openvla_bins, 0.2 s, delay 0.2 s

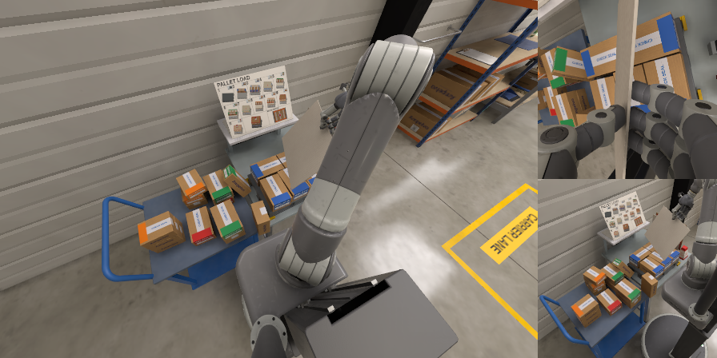R 257 -238 803, -44 45 77, 89 14 43, 0, tips 0 -12 175, 30 9 177, 0 8 178, -30 8 178. Base. Camera 1002, 0 -57 -82

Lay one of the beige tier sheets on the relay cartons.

116 149 129 135 114 158 1 128 128 128 128 128 128 128 128 128 128 128 128 128 128 128
